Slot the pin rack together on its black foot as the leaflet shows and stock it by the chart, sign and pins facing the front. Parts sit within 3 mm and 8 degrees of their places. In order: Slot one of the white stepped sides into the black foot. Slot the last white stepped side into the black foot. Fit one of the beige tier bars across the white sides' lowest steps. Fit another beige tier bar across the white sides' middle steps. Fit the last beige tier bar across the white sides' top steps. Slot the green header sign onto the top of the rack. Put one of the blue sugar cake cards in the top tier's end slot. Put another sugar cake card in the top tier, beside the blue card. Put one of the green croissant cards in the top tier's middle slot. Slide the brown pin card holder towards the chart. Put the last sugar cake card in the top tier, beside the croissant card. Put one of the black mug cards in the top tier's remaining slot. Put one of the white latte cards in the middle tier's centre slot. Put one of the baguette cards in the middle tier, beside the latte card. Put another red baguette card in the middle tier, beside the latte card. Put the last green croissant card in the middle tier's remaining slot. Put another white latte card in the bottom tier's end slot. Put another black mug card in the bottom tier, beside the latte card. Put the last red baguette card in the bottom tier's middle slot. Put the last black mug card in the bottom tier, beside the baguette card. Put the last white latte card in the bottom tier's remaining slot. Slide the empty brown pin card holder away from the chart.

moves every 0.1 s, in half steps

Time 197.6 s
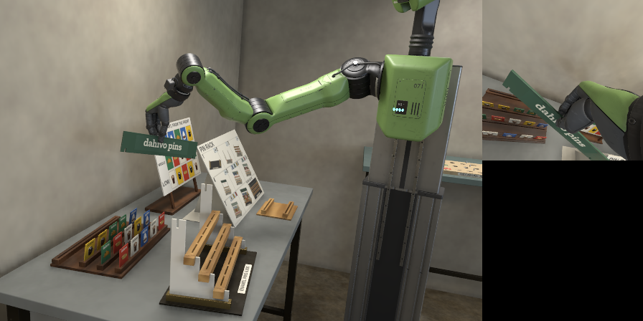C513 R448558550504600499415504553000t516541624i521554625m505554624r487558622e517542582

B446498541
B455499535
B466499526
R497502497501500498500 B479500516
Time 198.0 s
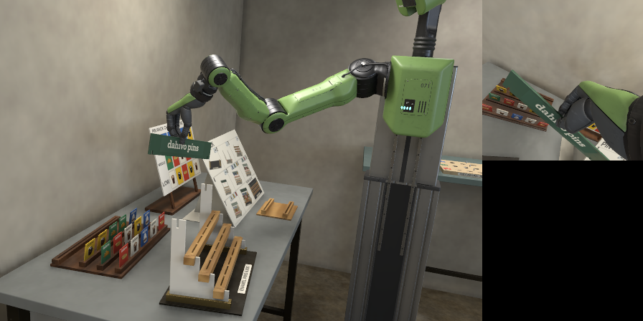C513 R463558549504600500410504544000t516541624i521554625m505554624r487558622e527542587

R495504496 B493500508
B504500514
B512500531
R503500493 B518501549
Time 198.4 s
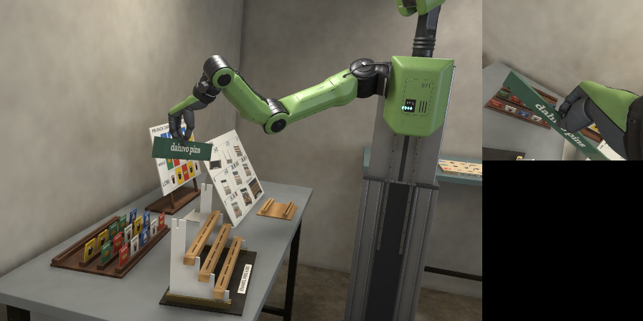C513 R465558540505600500408505539000t516541624i521554625m505554624r487558622e528541581

B522501560
R505500494 B522501562
B521501558
B517501548
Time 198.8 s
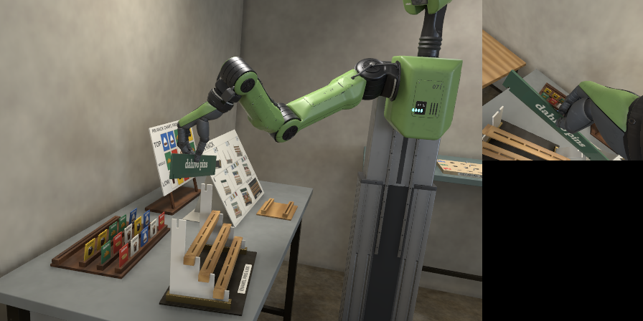C513 R478559498505600501403505522000t516541624i521554625m505554624r487558622e533542551

B512500532
R498496506 B505500514
R497496508
hold
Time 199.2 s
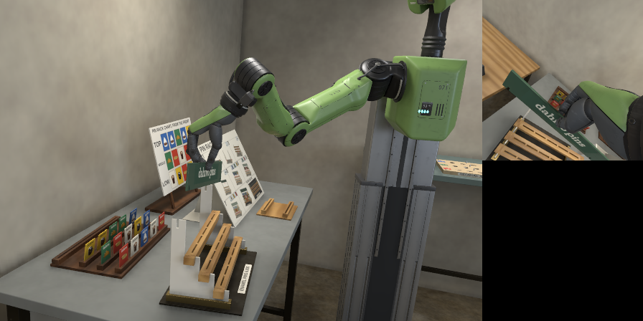C513 R484558485505600502401504516000t516541624i521554625m505554624r487558622e536541541

hold
hold
hold
hold
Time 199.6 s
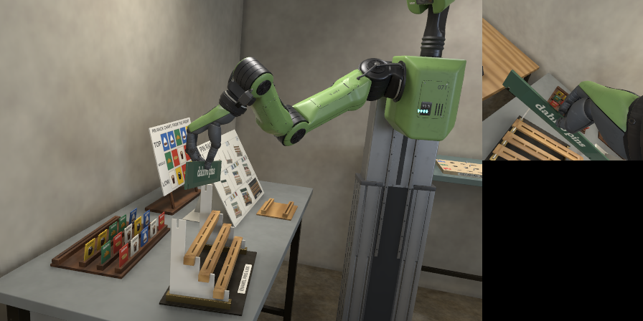C513 R484558486505600502402504517000t516541624i521554625m505554624r487558622e536541541

hold
R499502504502500501500
R497508508504500501500
R492516514507498500500
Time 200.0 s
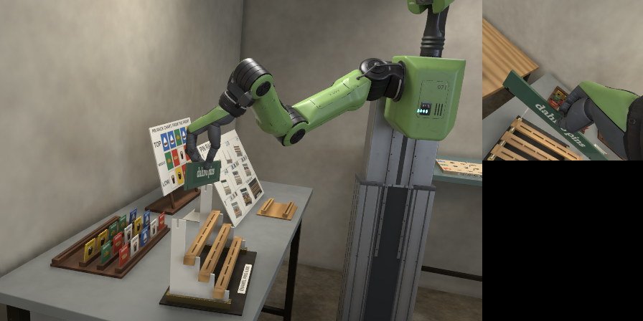C513 R483559487505600503401504517000t516541624i521554625m505554624r487558622e535542542

R488520519510498500500
R485524524511498498500
R484528528513498500500
R484530528513496500500
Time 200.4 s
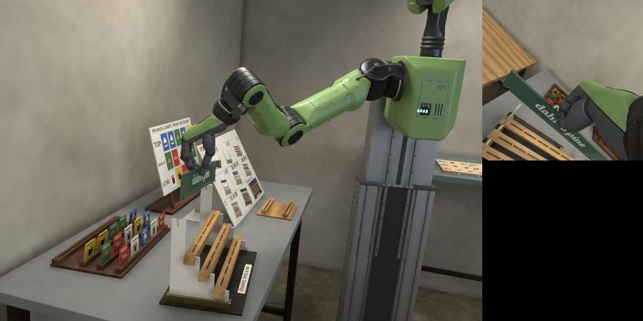C513 R480565492505599511401503515000t516541624i521554625m505554624r487558622e534543545

R485528529514498498500
R485524529513498500500
R486520525510498500500
R491514518508498499500
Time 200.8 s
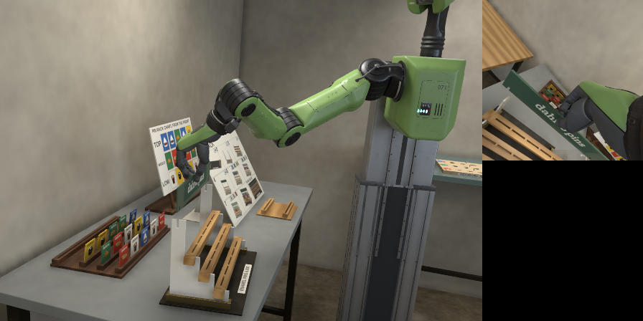C513 R477570498505598520401503514000t516541624i521554625m505554624r487558622e533544548

R496508512
hold
hold
hold
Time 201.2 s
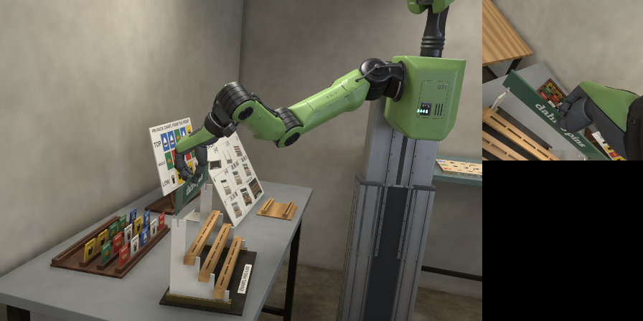C513 R476571500506597522401503513000t516541624i521554625m505554624r487558622e533544548

R502508501502500501500
R502514501
R503510500
hold
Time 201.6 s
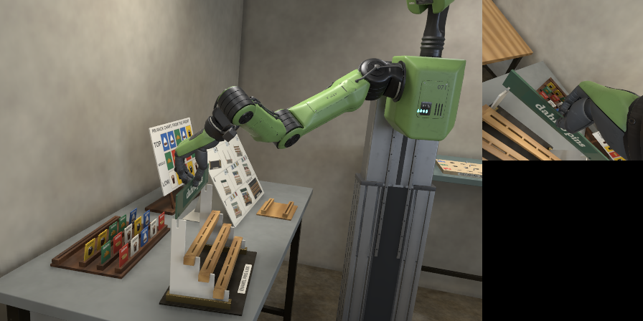C513 R476573500505597523401502513000t516541624i521554625m505554624r487558622e534545549

hold
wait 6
R500500500
R500504500
R500508500
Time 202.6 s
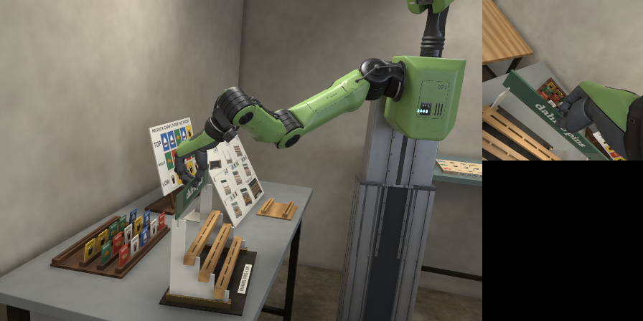C513 R476574500505597523401502513000t516541624i521554625m505554624r487558622e534545549

R500508500
R500508500
hold
hold
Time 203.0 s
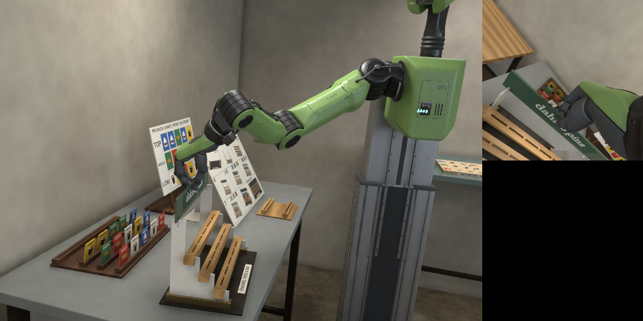C513 R476576500505597523401502513000t516541624i521554625m505554624r487558622e534546549

hold
R503504500
R503510500
R500512500
R500510500
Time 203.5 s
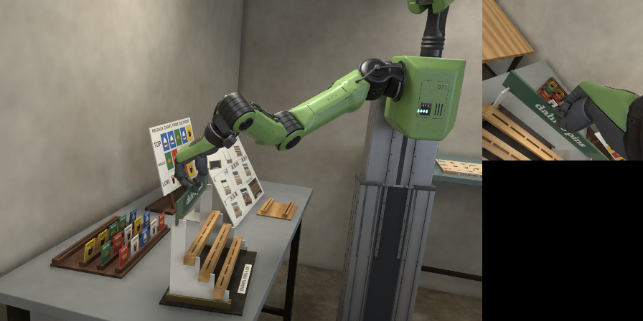C513 R476577500505597523401502513000t516541624i521554625m505554624r487558622e534547549

R500510500
R500512500
R502510501
hold
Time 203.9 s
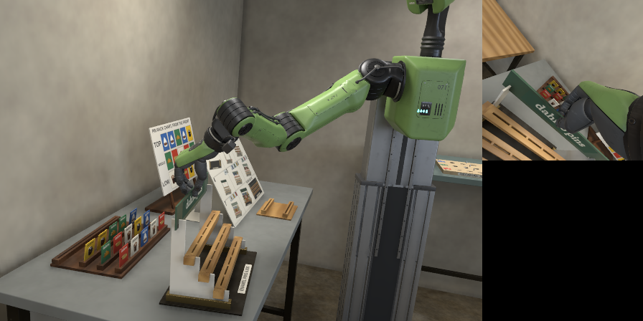C513 R476580500505597523401502513000t516541624i521554625m505554624r487558622e535548549

R501500498500498500500
R500500497
R500500497
hold
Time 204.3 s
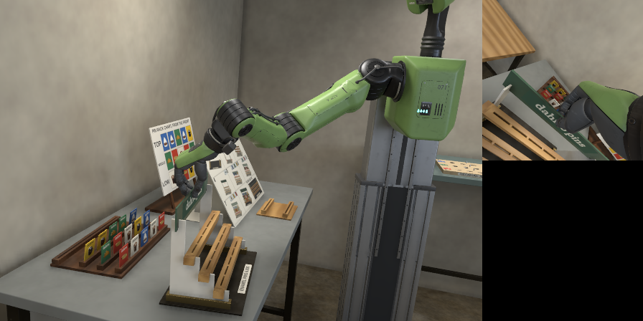C513 R476580499505597523401502512000t516541624i521554625m505554624r487558622e535548549

hold
R501500498
R501504498
R502508501
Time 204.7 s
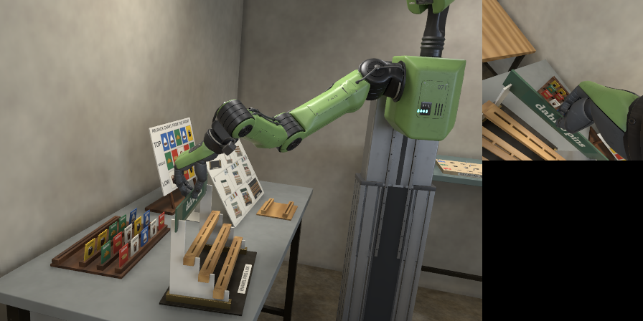C513 R476581499505597523401502512000t516541624i521554625m505554624r487558622e535548549

hold
R500502503
hold
R502500504
hold
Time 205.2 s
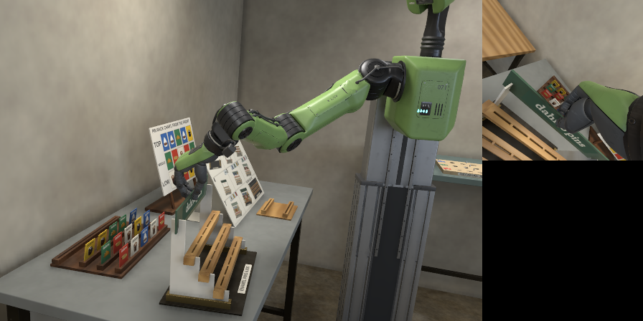C513 R476582500505597523401502513000t516541624i521554625m505554624r487558622e535548549

R502500501500500500500
hold
hold
Rt500483500i500508500m501508499r500509500
Rt502485499i499508500
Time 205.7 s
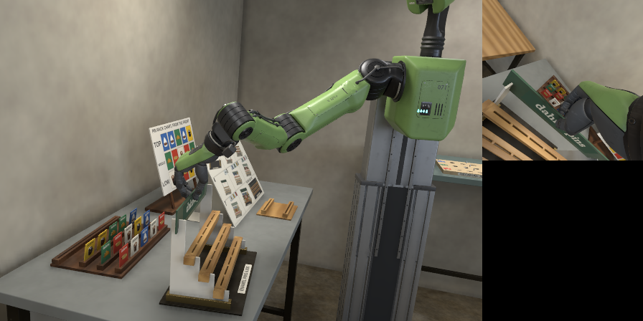C513 R476582500505597523401502513006t516535624i521557624m505557623r487563622e535548549

Rt503483499i498508500m501508499
Rt500489500i500508500m500510501
Rt498498501i501506501m499505502
Rt497503501i501503501
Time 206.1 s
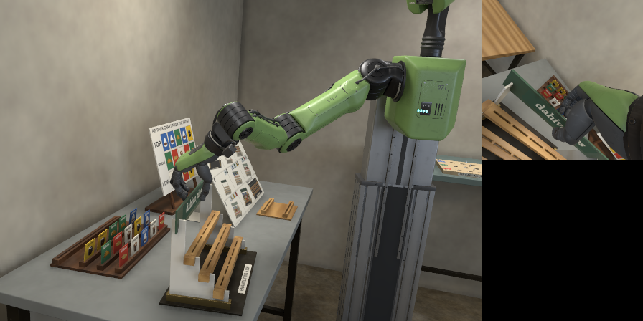C513 R476582500505597523401502513029t516523624i521567625m505567625r487567622e535548549

Rt498505501m499499501
hold
Rt500502500
hold
hold
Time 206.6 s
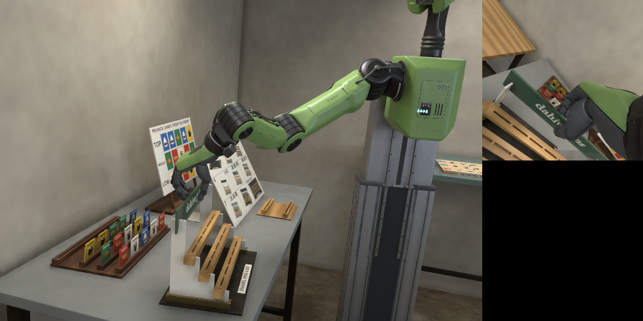C513 R476582500505597523401502513024t515528624i521566625m504566625r487567622e535548549

R500486500
R500470500
R500460500
R496462502499500502500
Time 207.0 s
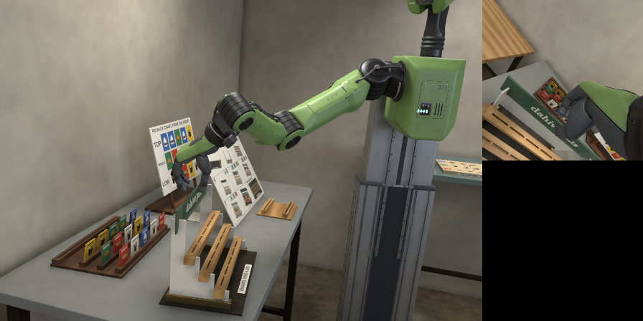C513 R476576500505597523401502513023t515528624i521566625m504566625r487567622e534546549

R470486500496494512500
R444512498490486523500
R431526498488484529500
R430528500487484530500
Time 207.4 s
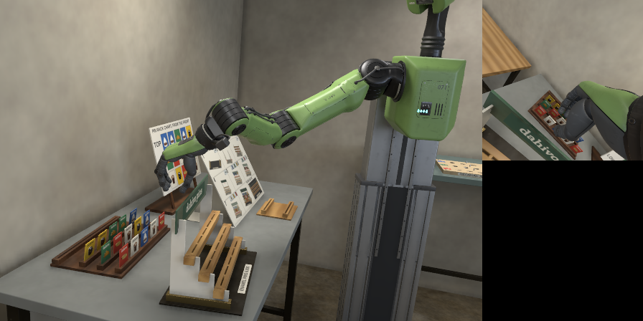C513 R464578499487598516401486504023t515528624i521566625m504566625r487567622e532547554

R435526503487482528500
R438524503488482526500
R442522504488480523500
R445522506486480522500
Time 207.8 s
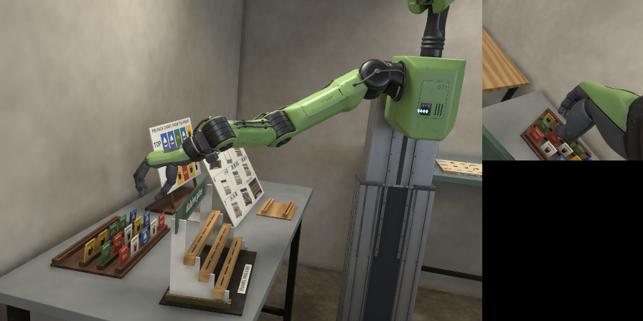C513 R450583500468595504406468492023t515528624i521566625m504566625r487567622e530548562

R454518508488482519500
R466512509490486513500
R482506504
hold
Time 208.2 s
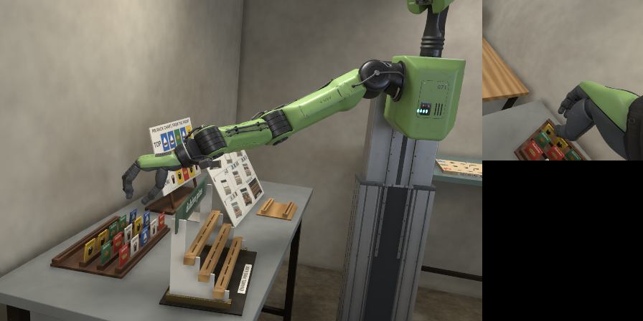C513 R443585501461592496409461487023t515528624i521566625m504566625r487567622e529548567

hold
R502500501
hold
hold
hold
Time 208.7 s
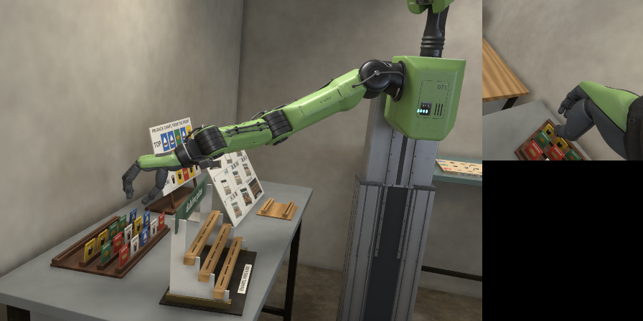C513 R443585501461592496409461487023t515528624i521566625m504566625r487567622e529548567

R499500502
hold
hold
hold
Rt505513500i500501500m500489498r500489498
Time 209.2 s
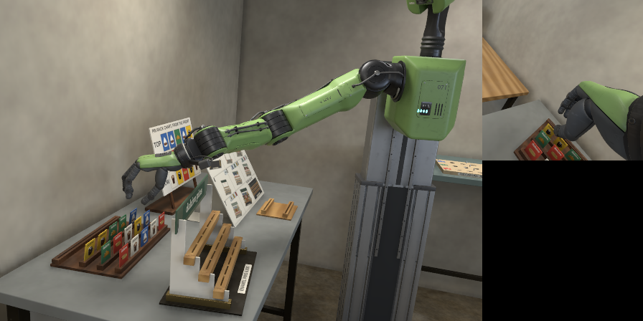C513 R443586501461592496409461487023t515528624i521566625m504565625r487566622e528548567

Rm500485493r501485494
Rm500485492r501485494
Rm501486491r502486492
Rm501487490r502487491
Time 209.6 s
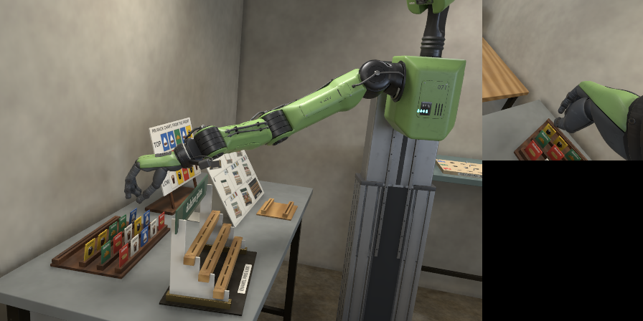C513 R443585501461592496409461487001t520540624i521567625m506545615r489545613e528548567

Rm500488490r502488491
Rm500489489r502489490
Rm501491489r502490489
Rm500494491r501490489
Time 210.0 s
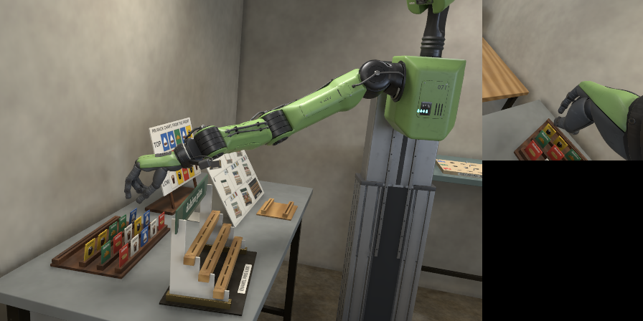C513 R443585501461592496409461487000t520540624i521567625m506532601r491531599e528548567

Rm500497493r500493490
Rm500498494r500496492
Rm500499494r500499494
Rm500500494r500500495 B501500499
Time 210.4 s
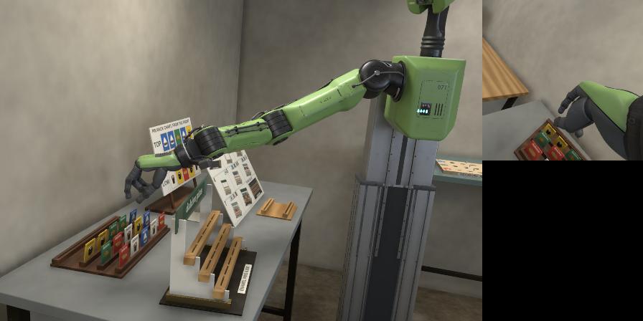C513 R443585501461592496409461487000t520541624i521567625m505530594r492525588e528548567

Rm500500495r500500495 B509500494
Rm500500495r500501495 B522500485
R501502496m500500495r500501495 B537499475
R499504494m500501495r500501495 B549499467
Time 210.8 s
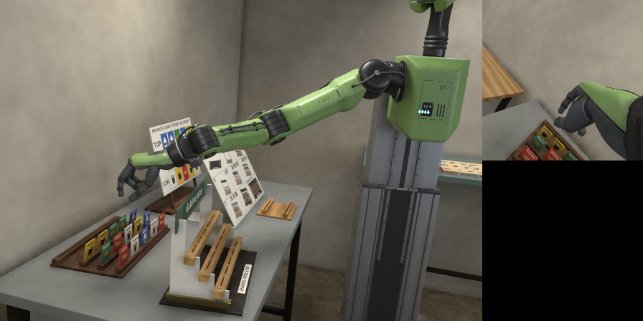C513 R437585502460592498409460492000t520541624i521567625m505530588r491526581e526548563

R498504496m500501495r500501495 B555498463
R498502499500500500500m500501495r500501495 B555498462
Rm500501495r500502496 B550498465
R501498503m500501495r500502496 B541499473
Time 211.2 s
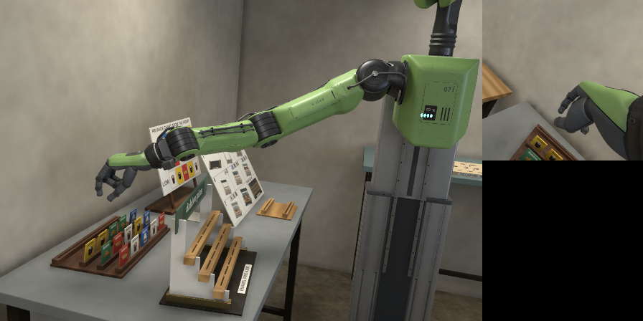C513 R424586503460592503408460502000t520541624i521567625m505532581r491528575e520548554

Rm500502495r500502496 B527500483
R503496499m500502496r500502496 B510500492
Rr499502496 B492500489
Rr499502496 B475500475
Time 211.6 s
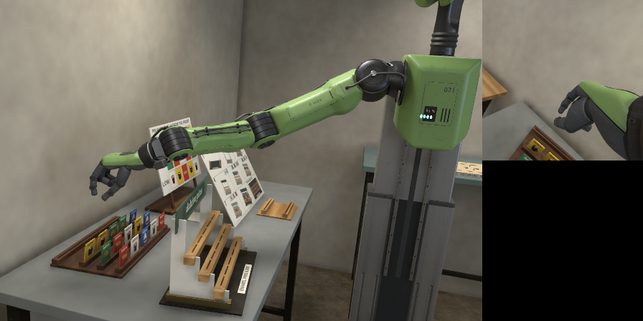C513 R421586507461592504408461505000t520541624i521567625m505534576r491531569e518548553

R503496512r500502497 B461501460
R500498513 B452502451
B451502450
B458502458
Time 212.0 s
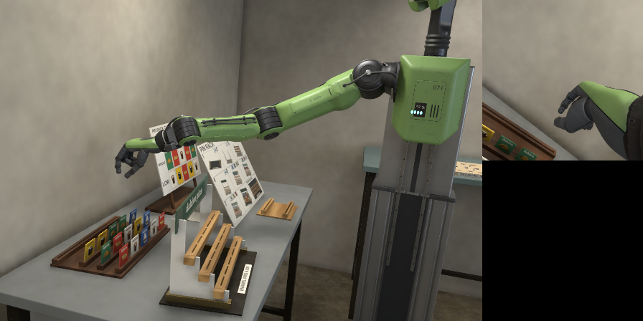C513 R423586559462592509410460518000t520541624i521567625m505534576r491533567e525548587

R503498492 B471501471
B487501489
R498502485
hold
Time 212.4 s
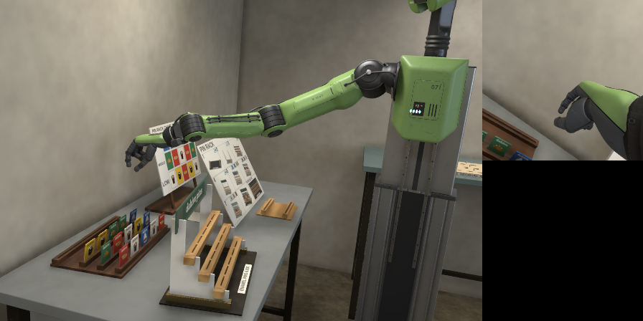C513 R425586570462592510411461521000t520541624i521567625m505534576r491533567e529548600

hold
hold
hold
R502500501
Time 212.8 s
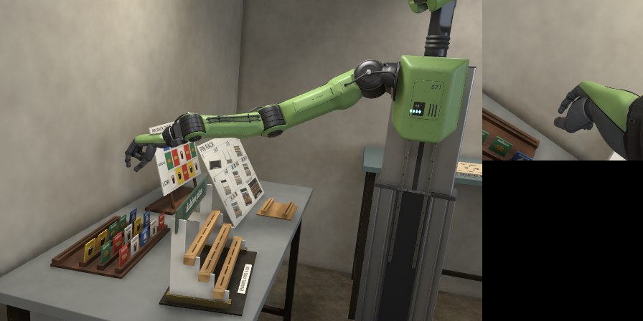C513 R425585570462592510411460521000t520541624i521567625m505534576r491533567e529548600

hold
hold
hold
B500500500
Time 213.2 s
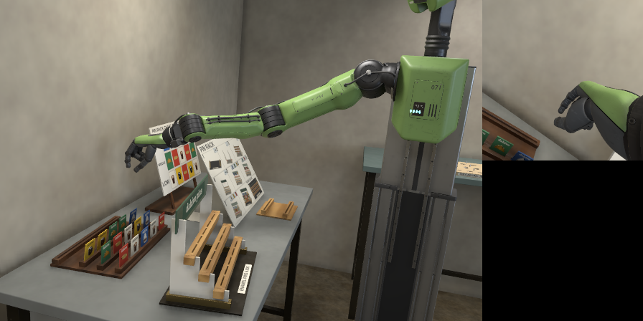C513 R425585570462592511411460521000t520541624i521567625m505534576r491533567e529548600

R500508500e500508500
R501522498e500522500
R501538498e500536500
R500548500e501544498
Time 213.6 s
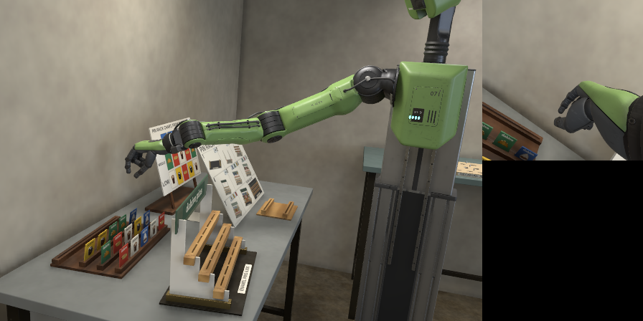C513 R425592570462592511411461521000t520541624i521567625m505534576r491533567e529552600

R500556500e501548498
R501552498e501546498
R501546498e501544498
R501544498e500544500
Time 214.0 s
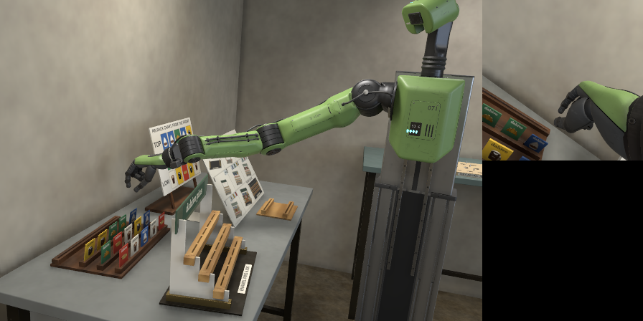C513 R425603570462592510410461521000t520541624i521567625m505534576r491533567e529563600

R500544500e500544500
R500544500e500544500
R498540499e500542500
R501530498e498538499
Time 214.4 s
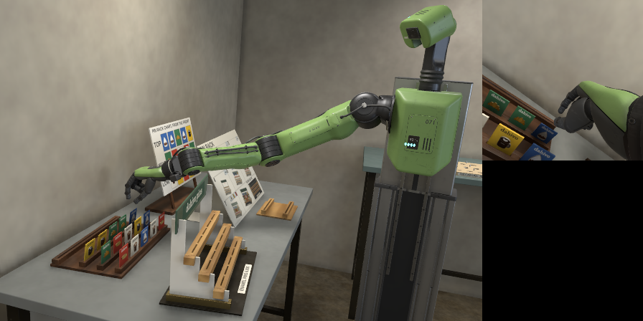C513 R425612570462592511411461521000t520541624i521567625m505534576r491533567e529572600

R501514498e498522499
hold
hold
hold
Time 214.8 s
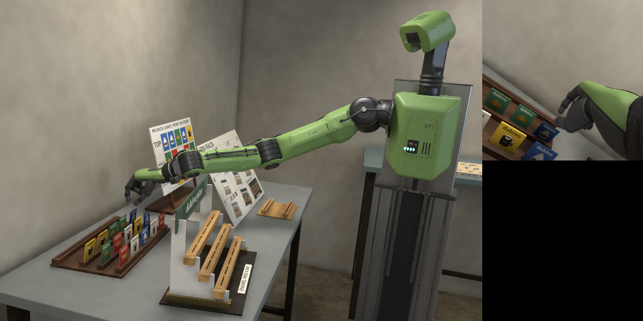C513 R425613570462592511411460521000t520541624i521567625m505534576r491533567e529575600

hold
R502524501498496499500
R502546501496494499500
R501550502494494498500
